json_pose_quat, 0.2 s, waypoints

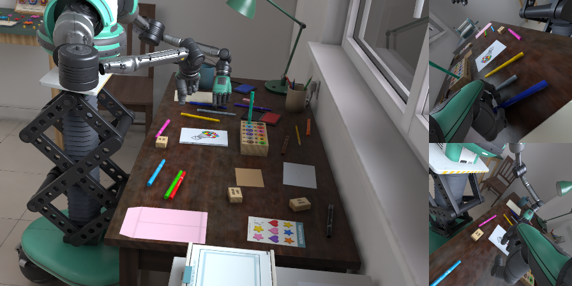R 351 -193 199, 0 -1 -100, -17 98 -1, 14, tips 18 26 106, 17 67 108, 6 44 74, -10 40 66, -21 39 60. L 458 268 2, 0 2 -100, 3 100 2, 0, tips 18 -35 106, 20 -56 108, 7 -43 65, -10 -41 57, -21 -40 52. Base. Camera 477 -1621 780, -1 90 -44, 100 5 8
{"right": {"position": [0.351, -0.193, 0.199], "rotation": [0.001, 0.087, -0.996, 0.004], "gripper": 0.014, "thumb": [0.018, 0.026, 0.106], "index": [0.017, 0.067, 0.108], "middle": [0.006, 0.044, 0.074], "ring": [-0.010, 0.040, 0.066], "little": [-0.021, 0.039, 0.060]}, "left": {"position": [0.458, 0.268, 0.002], "rotation": [0.001, -0.015, -1.000, -0.008], "gripper": 0.000, "thumb": [0.018, -0.035, 0.106], "index": [0.020, -0.056, 0.108], "middle": [0.007, -0.043, 0.065], "ring": [-0.010, -0.041, 0.057], "little": [-0.021, -0.040, 0.052]}, "base": [0.000, 0.000, 0.000]}

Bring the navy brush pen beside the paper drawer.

{"right": {"position": [0.351, -0.192, 0.200], "rotation": [0.000, 0.087, -0.996, 0.000], "thumb": [0.017, 0.026, 0.106], "middle": [0.006, 0.043, 0.074]}, "left": {"position": [0.459, 0.246, 0.059], "thumb": [0.019, -0.044, 0.101], "index": [0.021, -0.047, 0.103], "middle": [0.007, -0.044, 0.063], "little": [-0.021, -0.041, 0.051]}, "base": [0.000, 0.000, -0.001]}
